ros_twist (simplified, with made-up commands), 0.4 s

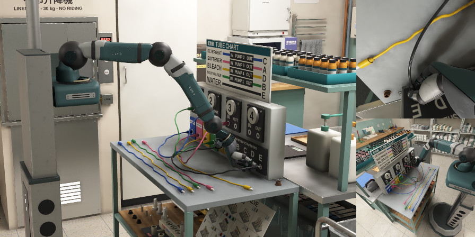R 700 -329 53, 65 -70 -31, 10 48 -87, 3, tips 14 35 124, 16 60 125, 7 45 62. Camera -388 -2023 707, 40 89 -22, 91 -41 0

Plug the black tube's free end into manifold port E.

twist: {linear: {x: 0.005, y: -0.003, z: -0.002}, angular: {x: 0.00, y: 0.00, z: 0.00}}
gripper: {position: 0.000}
thumb: {thumb_x: 0.001, thumb_y: 0.013, thumb_z: -0.003}
index: {index_x: 0.003, index_y: -0.011, index_z: -0.003}
middle: {middle_x: 0.000, middle_y: 0.000, middle_z: 0.000}
